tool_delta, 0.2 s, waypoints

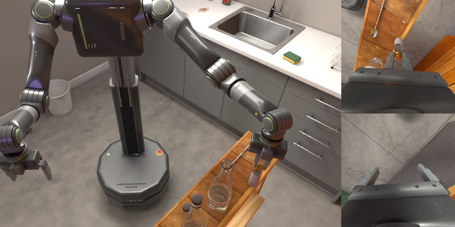R -476 839 531, 0 100 0, 100 0 3, 110. L 312 810 562, -2 100 -5, 95 1 -31, 22. Camera 937, 0 71 71, 100 0 0

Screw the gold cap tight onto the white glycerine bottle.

R501501499500500500500 L502501503500500500478
